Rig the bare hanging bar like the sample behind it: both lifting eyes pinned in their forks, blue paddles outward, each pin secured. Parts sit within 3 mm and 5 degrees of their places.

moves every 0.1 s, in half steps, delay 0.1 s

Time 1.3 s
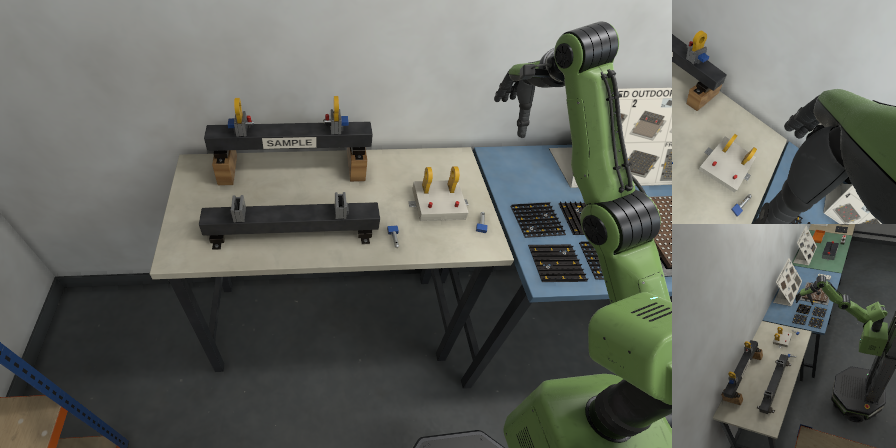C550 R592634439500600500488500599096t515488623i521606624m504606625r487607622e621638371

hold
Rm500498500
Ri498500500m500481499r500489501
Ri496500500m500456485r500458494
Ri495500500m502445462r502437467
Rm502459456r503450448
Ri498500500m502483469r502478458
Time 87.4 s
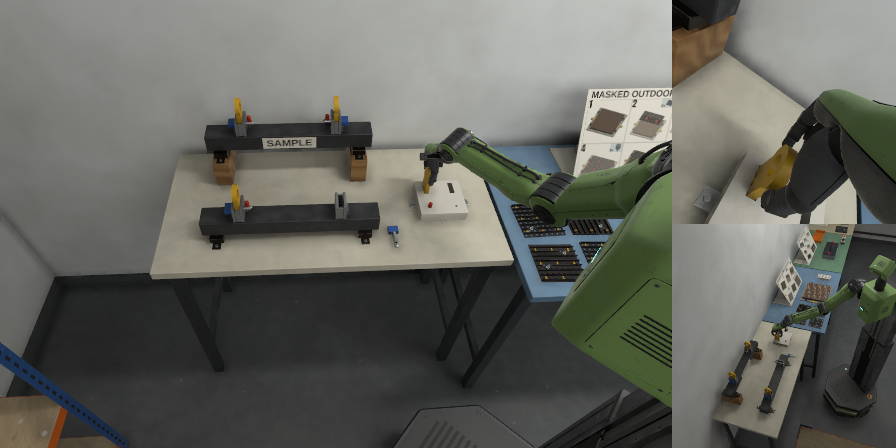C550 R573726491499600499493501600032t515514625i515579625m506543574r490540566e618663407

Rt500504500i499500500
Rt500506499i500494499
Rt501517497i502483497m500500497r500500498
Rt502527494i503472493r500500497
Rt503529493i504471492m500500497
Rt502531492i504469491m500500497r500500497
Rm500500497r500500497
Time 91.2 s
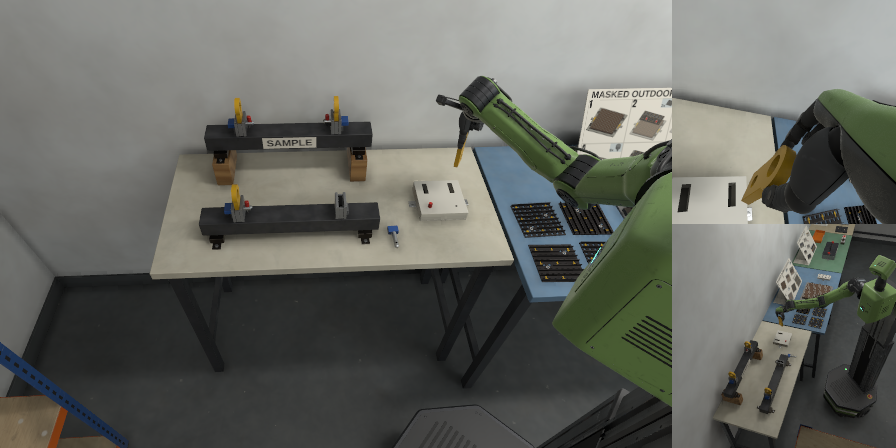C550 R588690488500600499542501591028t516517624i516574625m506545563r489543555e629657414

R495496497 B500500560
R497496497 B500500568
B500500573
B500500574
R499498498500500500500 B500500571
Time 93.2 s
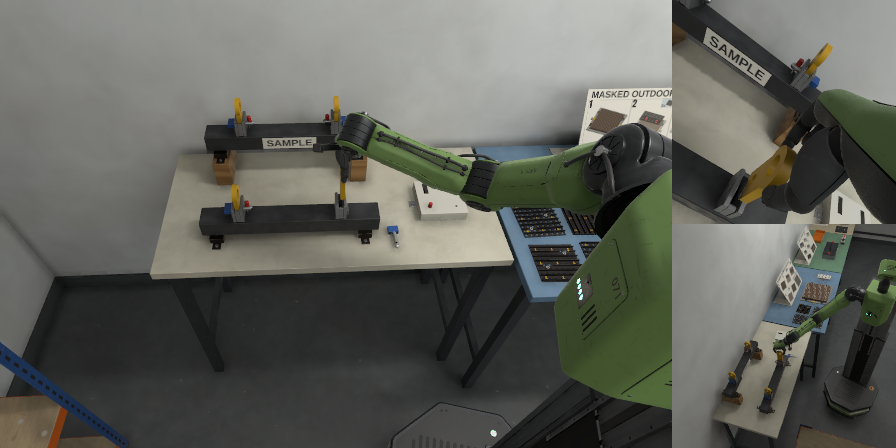C550 R508693458501600499493501600028t516517624i516574625m506545563r489543555e580658411

hold
R502498499
R502498499
hold
hold
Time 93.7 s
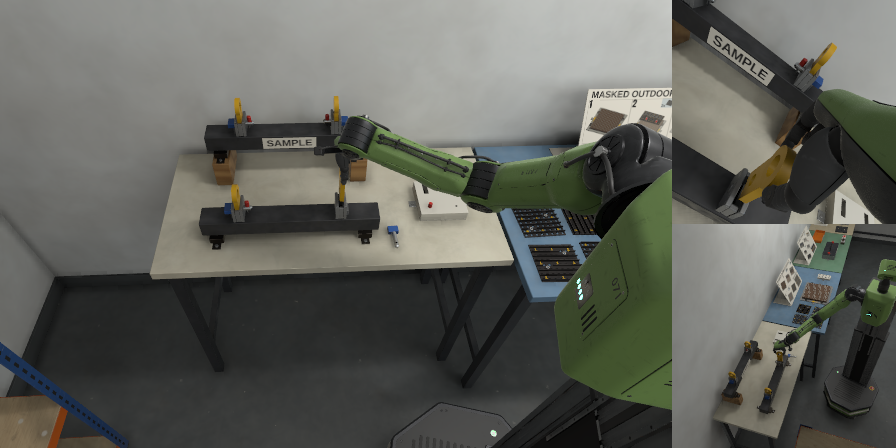C550 R508695458500600499491501600028t516517624i516574625m506545563r489543555e581659411

R499498496
R498496494
R499496496
hold
Rt501531492
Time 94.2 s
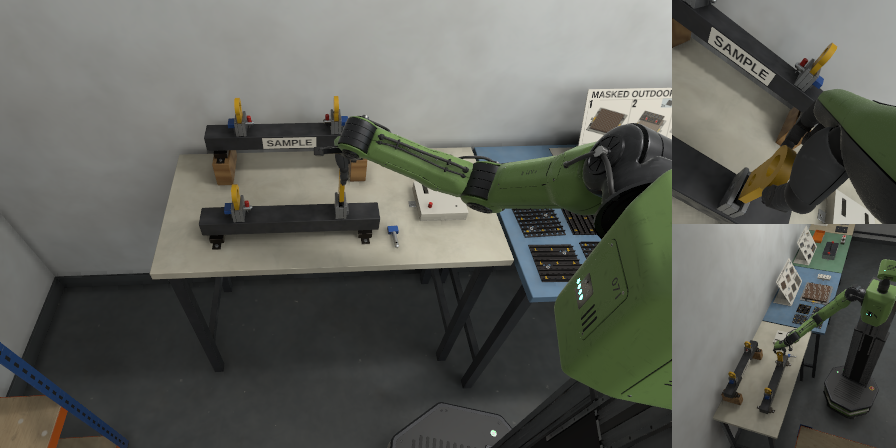C550 R508694458500600499491501600028t516517624i516574625m506545563r489543555e581659411

hold
R499500498
R499510498e498512501
R499528498e498530501
R500542500e500542500
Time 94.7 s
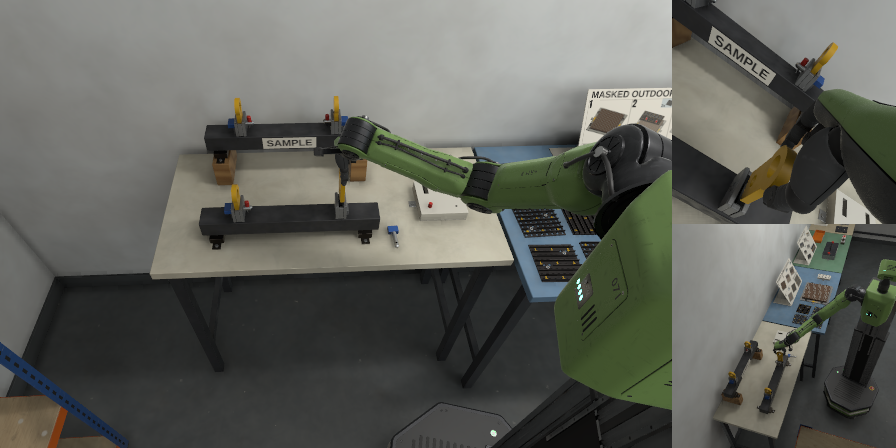C550 R508695458500600499491501600028t514517624i516574625m506545563r489543555e581660411

R500548500e499544498
R499548498e499544498
R499540498e500544500
R499526498e499536502
hold
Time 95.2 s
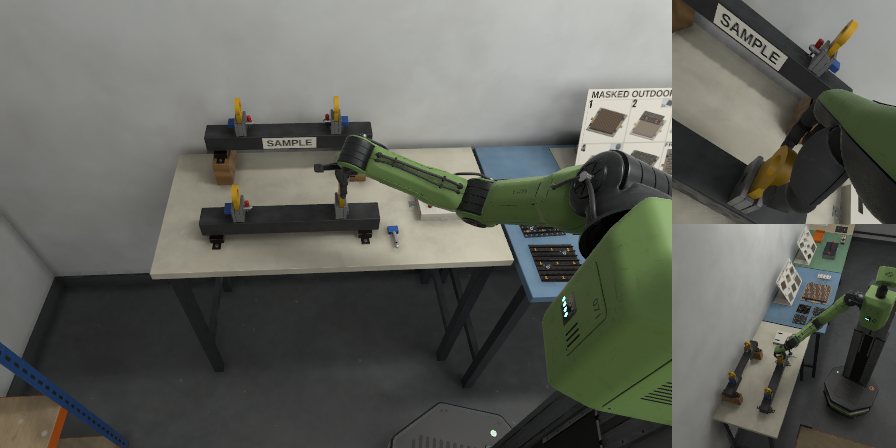C550 R508708458500600499491501600028t515517625i516574625m506545563r489543555e581671410

hold
Rt503532491
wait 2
Rt502519496i502482496
Rt500503500i500497500
Rt500499500i500501500
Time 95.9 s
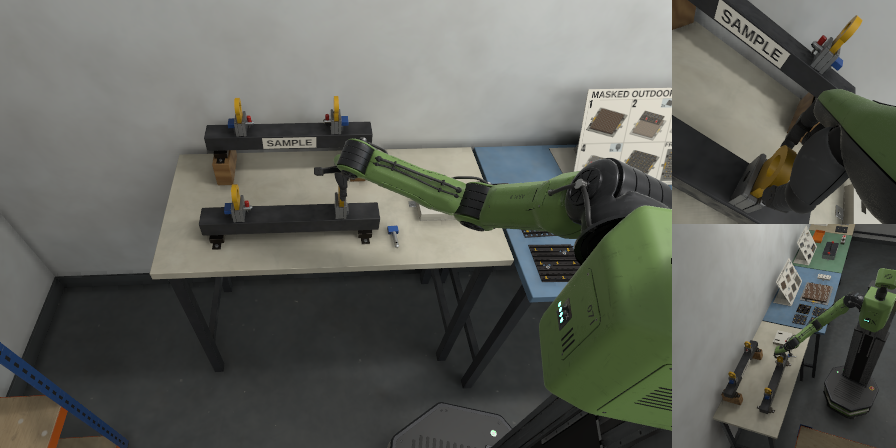C550 R508709458500600499491501600028t515517624i516574625m506545563r489543555e580673411

Rt500498500i500502500
Rt500497500i500503500
Rt500494500i500506500m500499502r500499502
Rt500493500i500508500m500499505r500499505
Rt500496500i500505500m500500506
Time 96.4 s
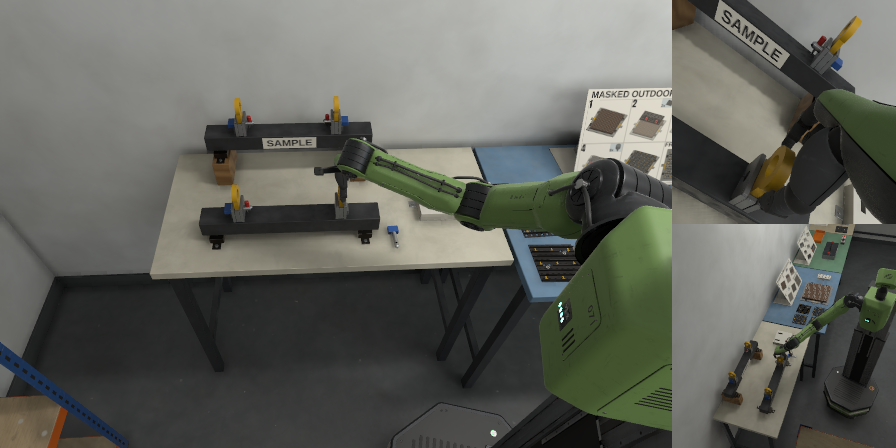C550 R508709458500600499491501600037t515511625i515580626m506545564r489543557e580673411

Rm500500506r501499505
Rt500501500m500500505r501499505
Rm500499505r500499505
Rr500499503
Rr500499502
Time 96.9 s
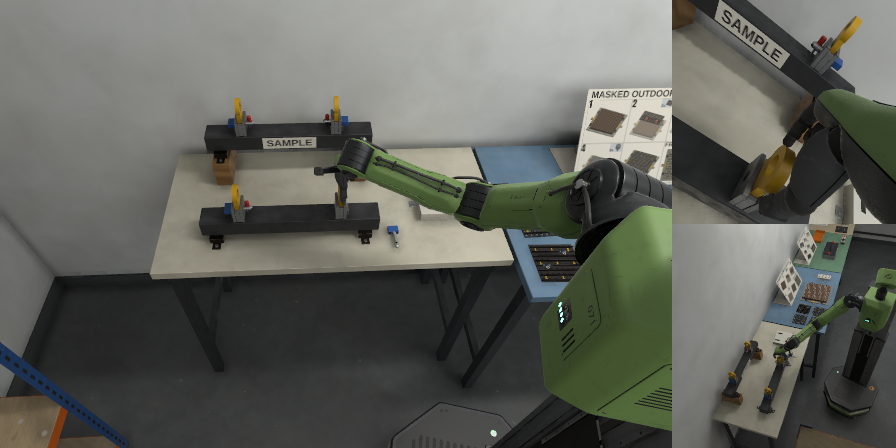C550 R508709458500600499491501600040t515509625i515584626m506544573r490541565e580673411

hold
hold
R500480500502500499500t500493500i500508500
R506462498503502497500t500486500i500514500
R527470494505504496500
R551498489507506494500
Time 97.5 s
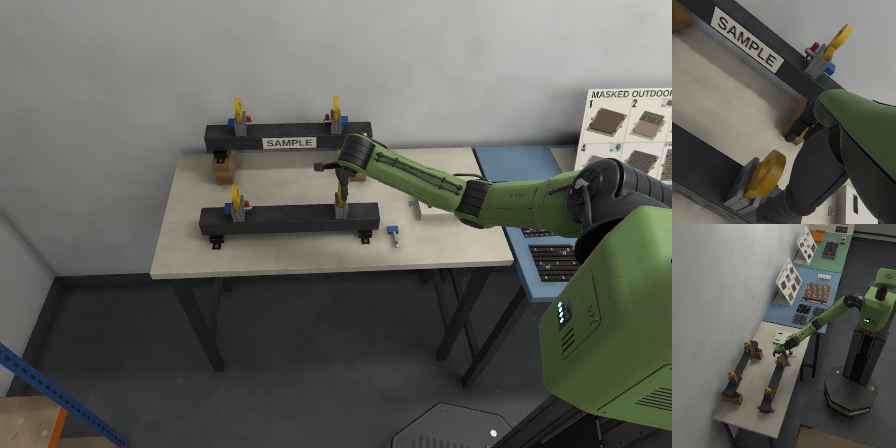C550 R509704458501600501492500600055t515499625i515595626m506544574r490540566e580672412

R567530487507504494500
R571552486507502496500
R570562484506498498500
R571562486506496498500
R573562485504496499500
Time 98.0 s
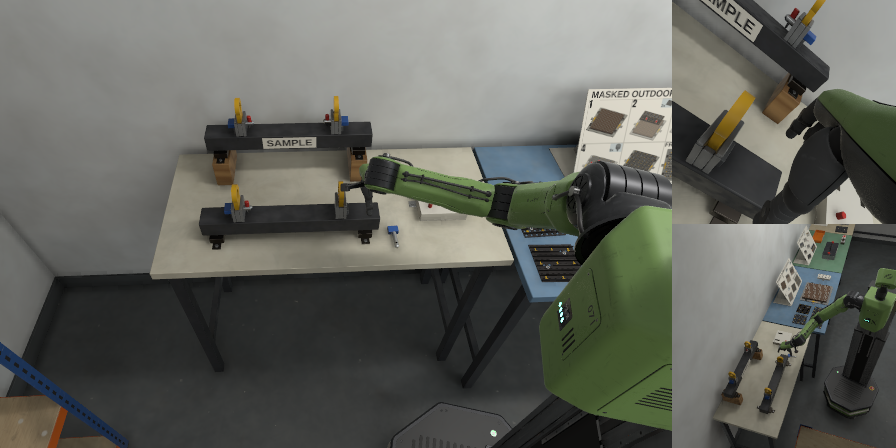C550 R527715454504600507493493600061t515495625i515598626m506544574r490540566e598675413

R572562483
R567566479498498501500
R558568477497496503500
R543560477495496506500
R530546481495498506500
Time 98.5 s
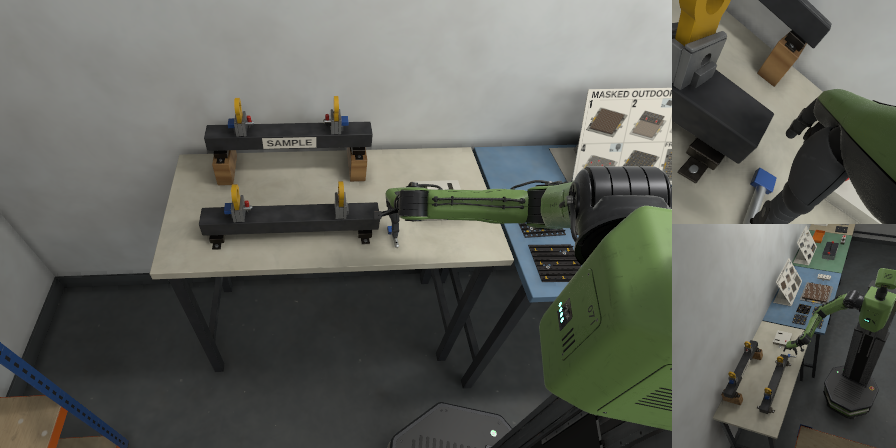C550 R544732450503600507490494599061t515495625i515598626m506544574r490540566e618674411

R515526487497498503500
hold
hold
hold
hold
R498516499498500501500
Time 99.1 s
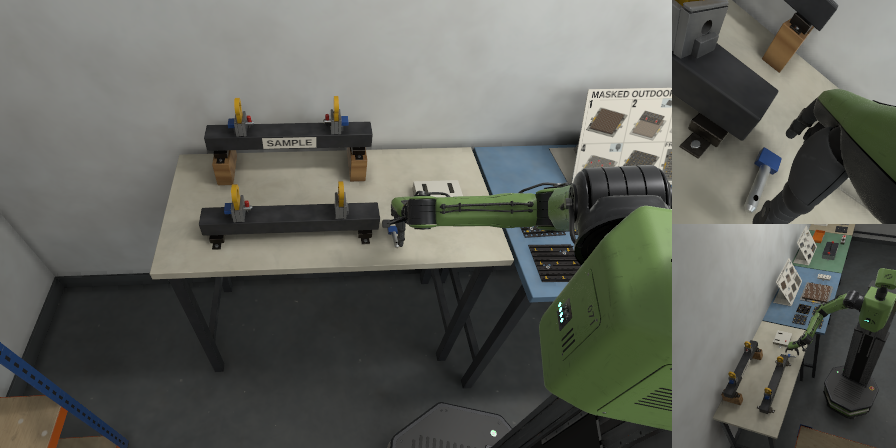C550 R547736448501600505489495599061t515495625i515598626m506544574r490540566e622674410

R496530499496500499500
R498538501494500500500
R498536501
R500528500496500501500
R500516500498500501500
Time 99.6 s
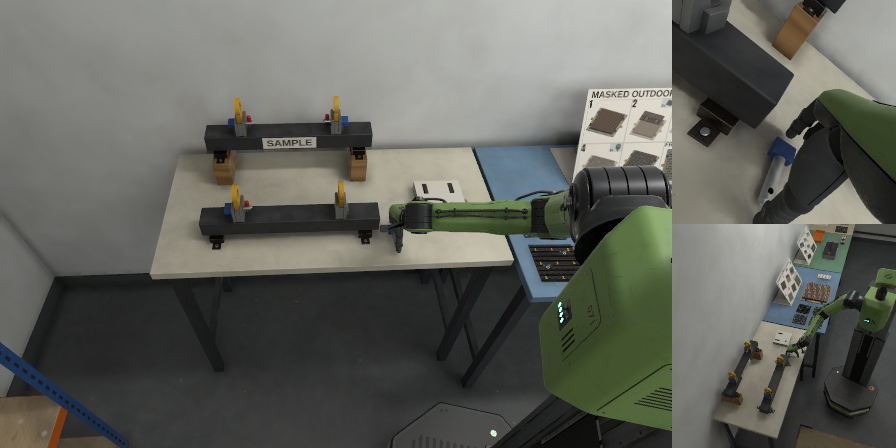C550 R547744447501600500489500599061t515495625i515598626m506544574r490540566e620677407

R500508500
hold
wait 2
Rt500504500i500495500
hold
Rt500504500
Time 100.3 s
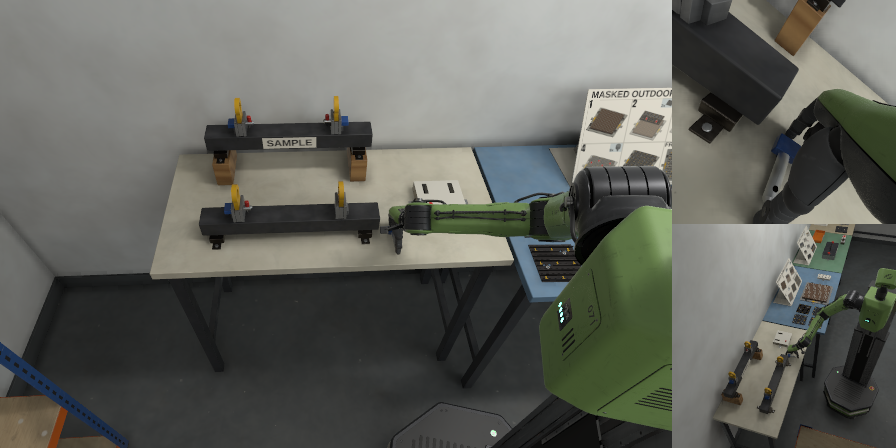C550 R547746447500600500489500599057t515497625i515595626m506544574r490540566e620678406

Rt500503500i500496500
Rt500503500i500496500
Rt500503500i500496500
Rt500503500i500496500
Rt500499500i499500500
Rt500504500i500495500m500500499r500500499
Rt500509500i500490500m500500497r500500497
Rt500513500i501487500
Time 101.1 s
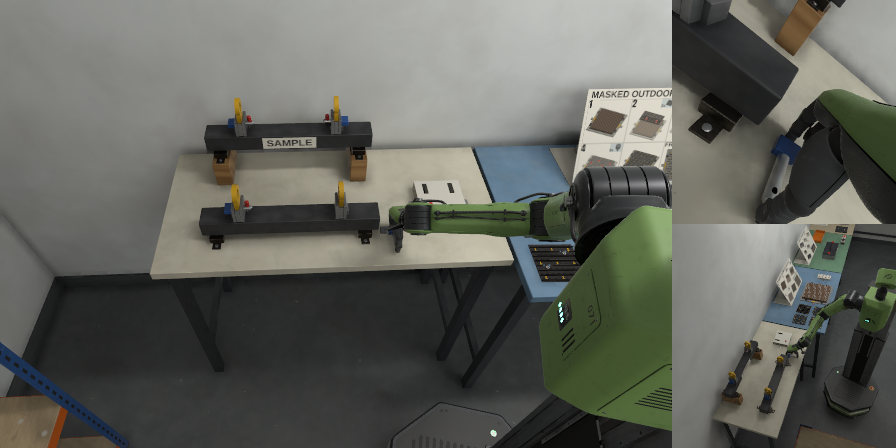C550 R547746447500600500489500599049t515502625i515589625m506544574r490540566e620678406

Rm500500497r500500497
Rt501514500i501485500m500500497r500500497
Rm500500497
Rm500500497r500500497
Rt500514500m500500497r500501497
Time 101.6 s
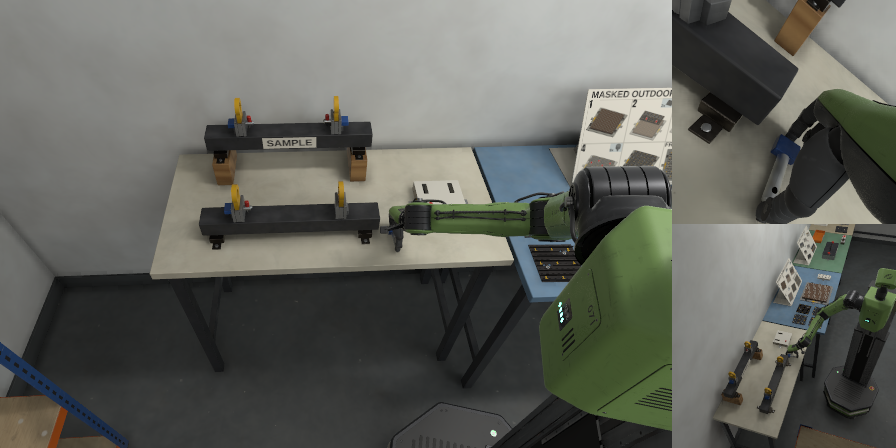C550 R547746448500600500489500599048t516503625i515588625m506544568r490540561e620678406

hold
R500494500m500500497r500501498
R500482500e500482500
R499466498m500501498r500501498e500466500
R499452498e500456500
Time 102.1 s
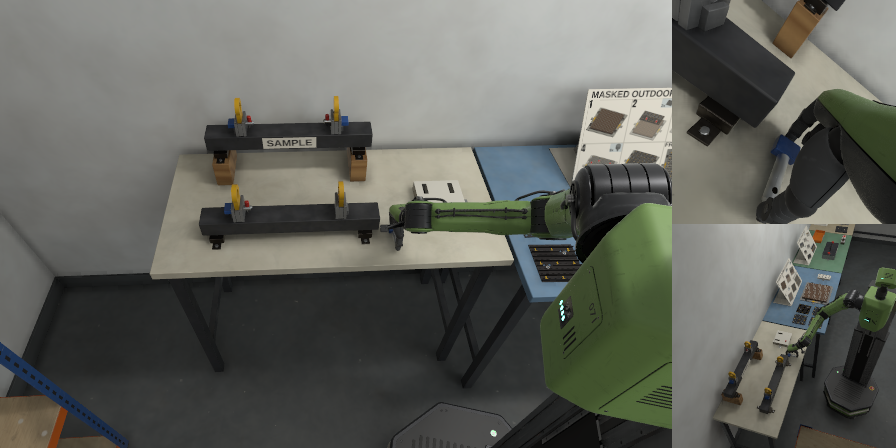C550 R547743448501600500489500599048t515503624i515588625m506544564r490541557e620676406

R502450499e501454502
R500456500e500454500
R500470500e498466499
hold
hold
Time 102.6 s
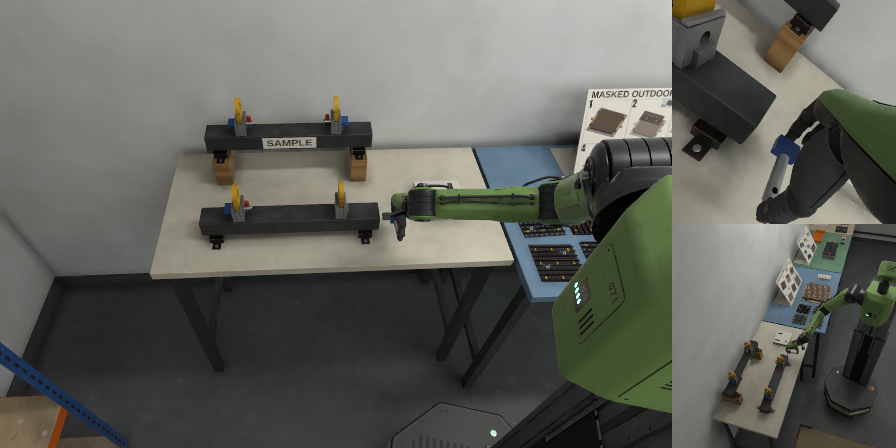C550 R547733447500600500489500599048t515503624i515588625m506545564r490542556e620665406

hold
hold
R502498499500508500500
R504500501498518501500
R506502498496526501500
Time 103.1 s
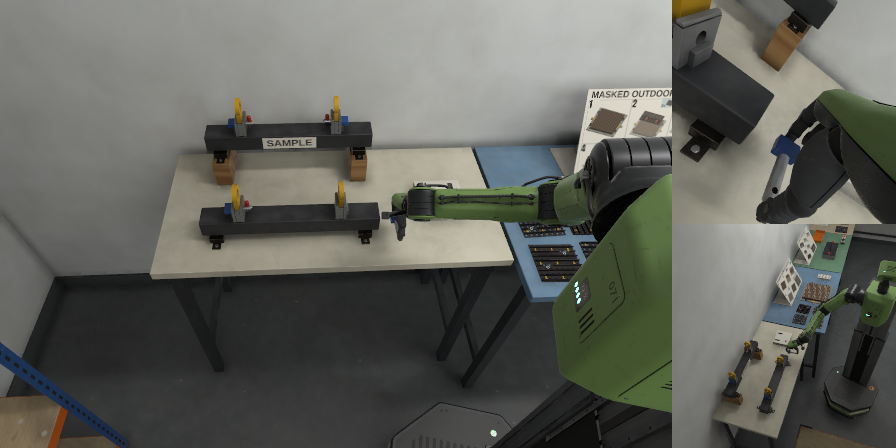C550 R547733447500600499493501600048t515503624i515588625m506545564r490542556e620665406

R508504498496530501500
R510502497498534501500
R510502497498534501500
R508502498498534499500
R506502498498536499500
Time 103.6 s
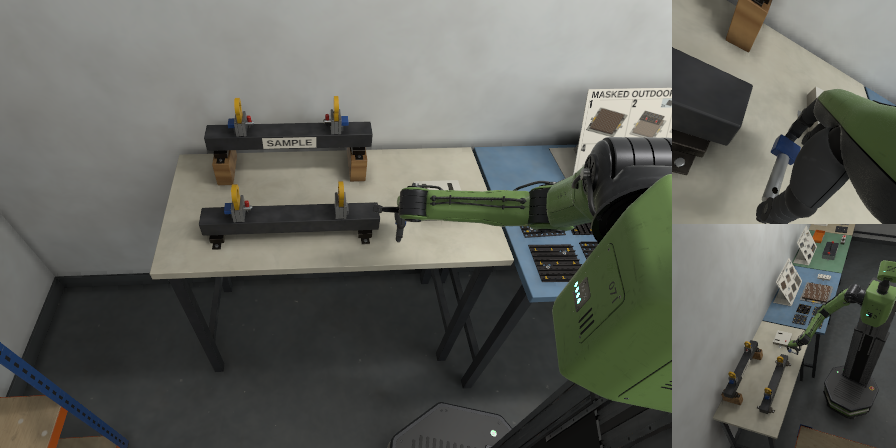C550 R549734447499600497522504598048t515503624i515588625m506545564r490542556e615667404

R506502498500536500500
R506502498500534500500
R507502496499534498500
R507502496501534498500
R507504496502534499500
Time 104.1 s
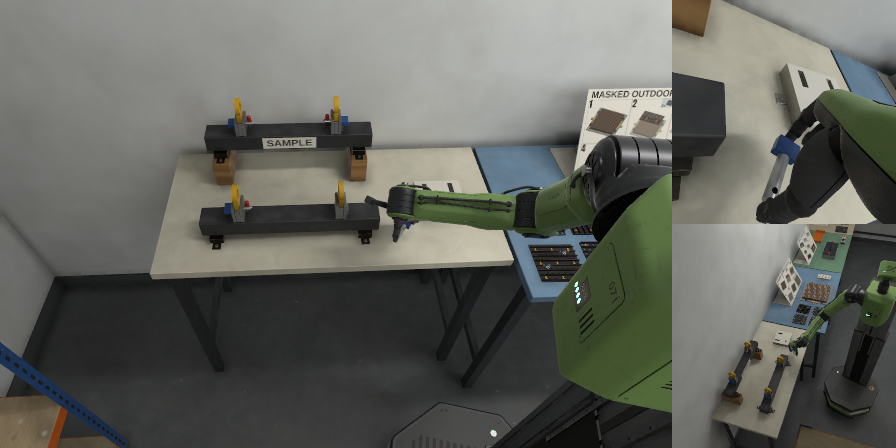C550 R551735446498600496552504585048t515503624i515588626m506545564r490542556e608669402

R507504496502534499500
R507504494501534498500
R507506494503534497500
R508508491503534497500
R507508490503534497500t501514500m500500499r500501500
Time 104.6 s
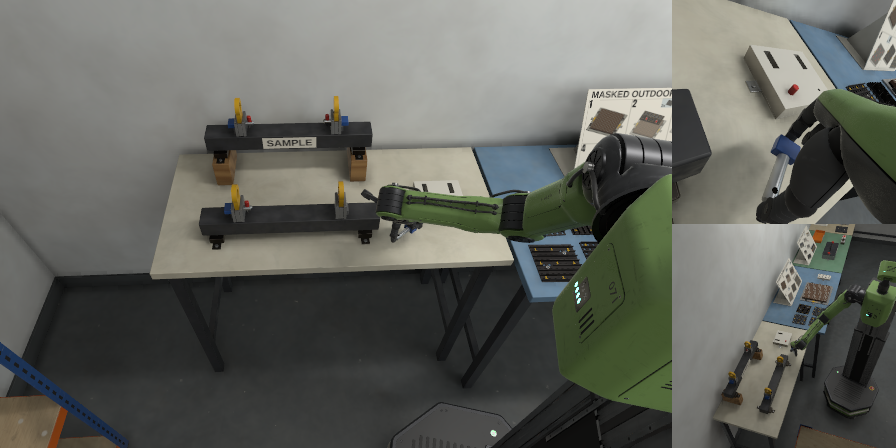C550 R552737445499600499576501565048t515503624i515588626m506545564r490542556e601671401

R506506492503528497500
R505504494503520497500
R503502495501512498500
R501500498
hold
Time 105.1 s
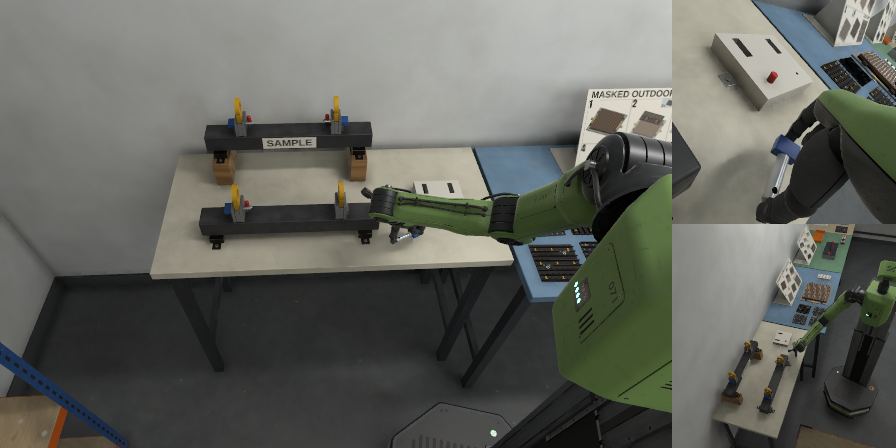C550 R554739443501600501587498548048t515503624i515588626m506545563r490543556e595671400

hold
hold
R499516498498502501500
R499534498499504502500
R499536496499504502500
R499526498499504502500
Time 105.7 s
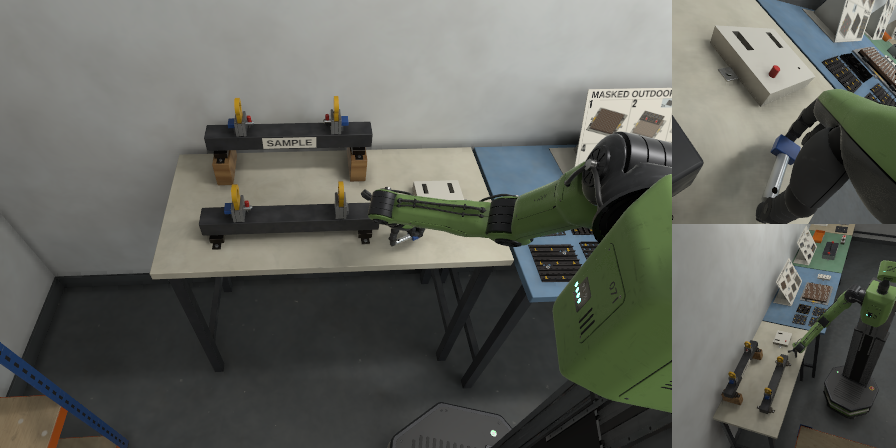C550 R554742443501600500588499547048t515503625i515588626m506545563r490543556e594672399

R500512500
hold
hold
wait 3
R500500500
hold
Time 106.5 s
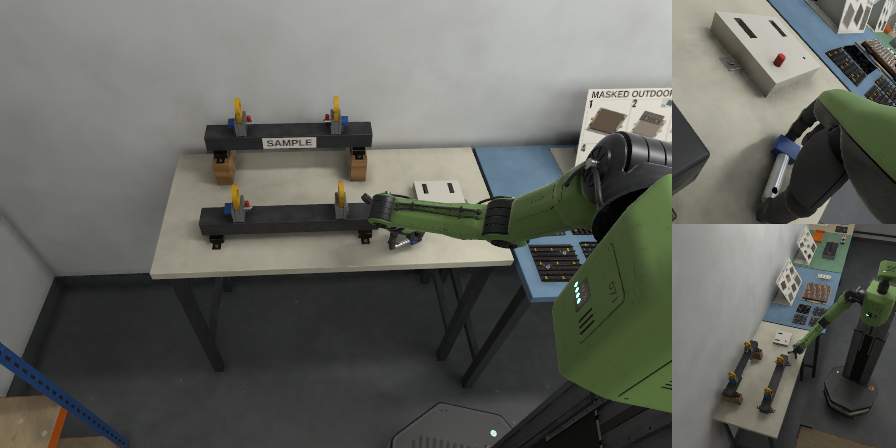C550 R554746443500600500589500546048t515503624i515588626m506545563r490543556e592672398

hold
R500500500t501511500i500490500
Rt500504500i500497500
Rt500499500i500501500
Rt500498500i500502500
Rt500497500i500503500
Rt500496500i500504500
Rt500494500i500508500m500499505r500498504
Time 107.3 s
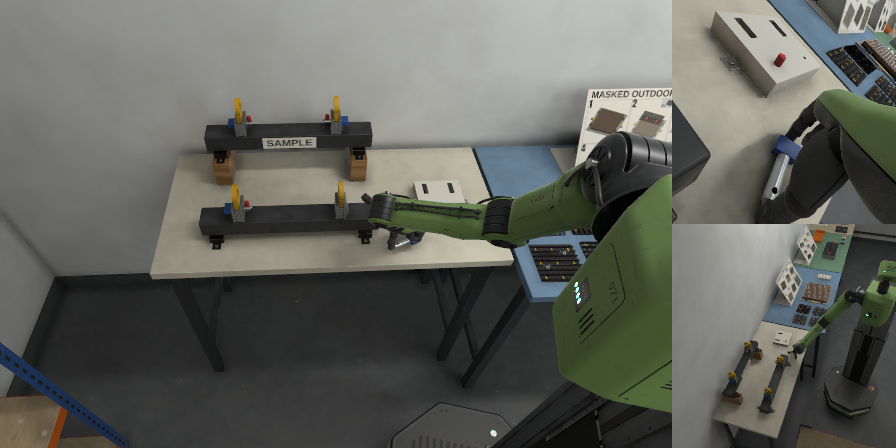C550 R554746443500600500589500546053t515500624i515591625m506545563r490543556e592672398

Rt500496500i500506500m500499506r500497506
Rm500500506r500498507
Rm500500506r500499506
Rm500500505
Rm500500504r500500502
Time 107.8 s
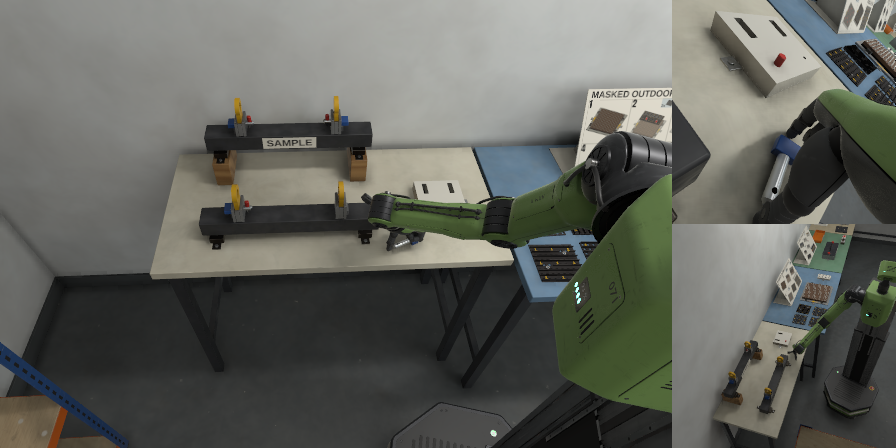C550 R554746443500600500589500546061t515495624i515598625m506544571r490540565e592672398

hold
hold
R502476499501498498500t500509500i500492500
R502454501503492497500t500512500i500488500
R508456506502482499500t499512500i500489500
R513470509500470500500t499511500i500489500
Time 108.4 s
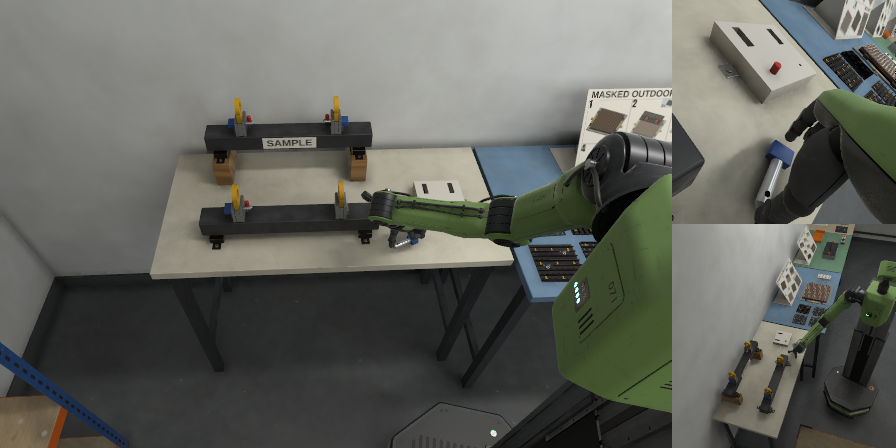C550 R554740443501600501587499549046t515505624i515588625m506544574r490540566e597671400

R515480508498464501500t500501500i500499500
R512486507498464501500t501505500i501495500m500500499r500500499
R509492504498464501500t500501500i500497500m500500501r500500501
R509494504499464502500t500503500i500495500
R509496502499464502500t500503500i500496500m500500501r500500501
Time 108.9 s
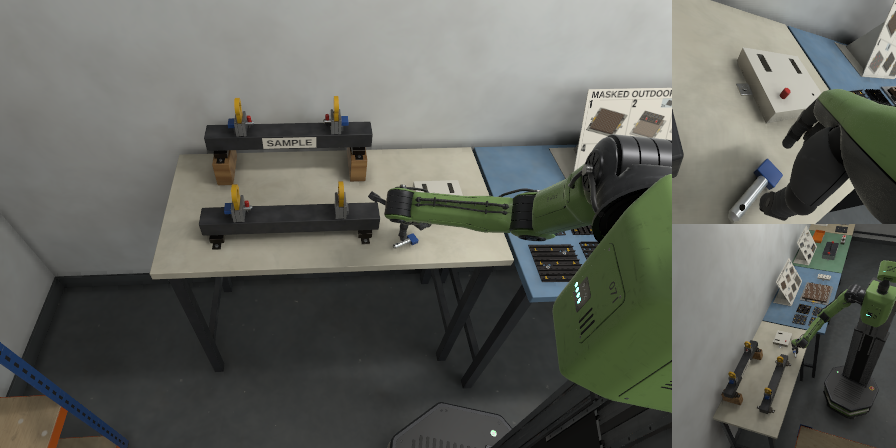C550 R557736445500600500569499572035t515512625i515581626m506544574r490540565e607670402

R507498502499464502500t500504500
R505500503499466502500t500504500
R504502501499466502500t500504499i500495499m500500499r500500499
R504502501501464502500t500501500i499500500
R504502501501464502500i500501500
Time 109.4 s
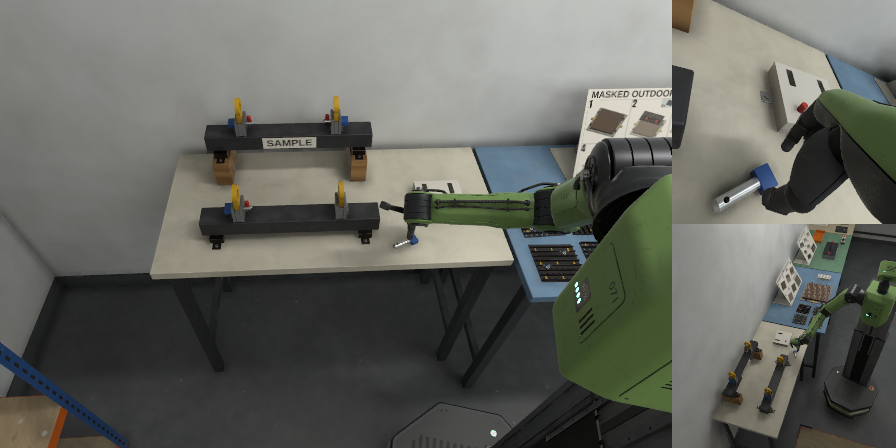C550 R559736446499600500542501591028t515517624i515576625m506544574r490540566e618667404

R502502499500464500500
R500500500500464500500i500501500r500500501
R500500500501464502500
R502500499500464500500
R502500499502464499500
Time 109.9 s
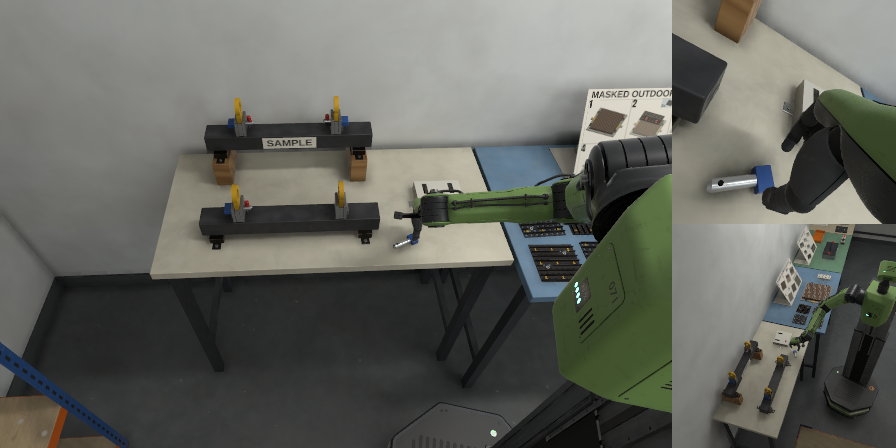C550 R560736446498600500509501600029t515516624i515577625m506544574r490540566e627662406

R499500498502466499500
R500500500502466499500
R500500500502464499500
R500500500502464499500
R501500498502466499500
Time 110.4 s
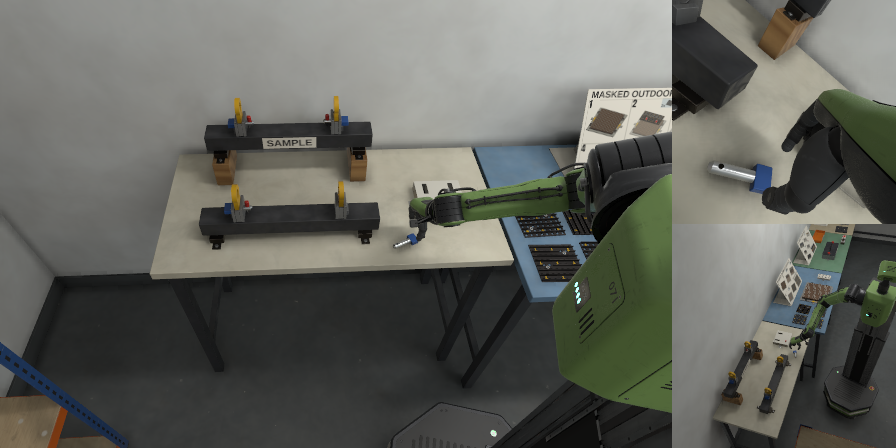C550 R560736446499600501477499597029t515517624i515577625m506544574r490540566e633657409

R501500498502472499500
R499500498502478499500
R500500500500488500500
R500500500500496500500
hold
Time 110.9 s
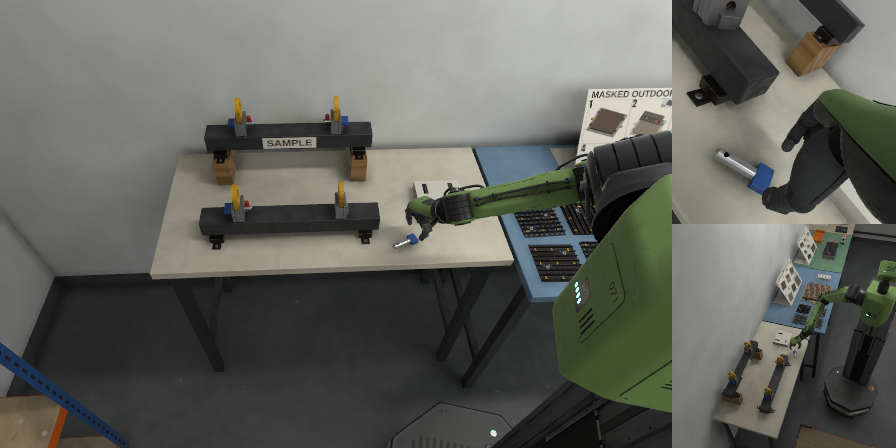C550 R560736446499600503455497589029t515517624i515577625m506544574r490540566e636653411

hold
R500514500498500501500t500501500i500499500
R501530502
R502538501496500499500m500500501
R500536500
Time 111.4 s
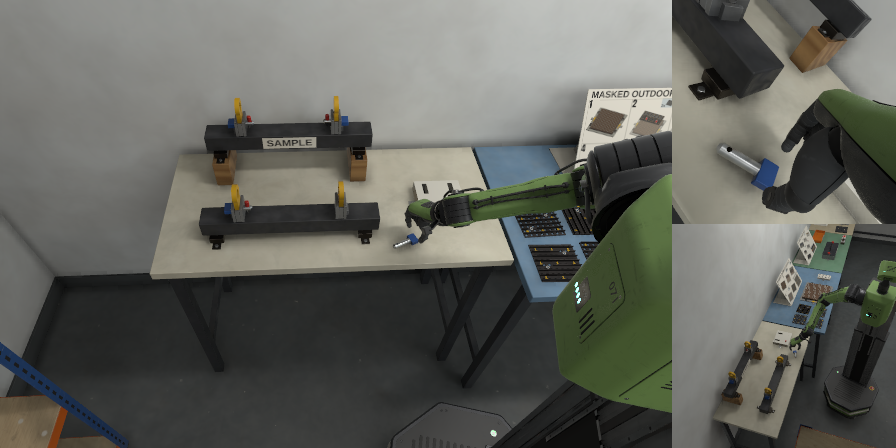C550 R560740446499600502455498589028t515517625i515576625m506544574r490540566e636655410

R500528500498498501500
R498516501
R500508500500500500500
hold
hold
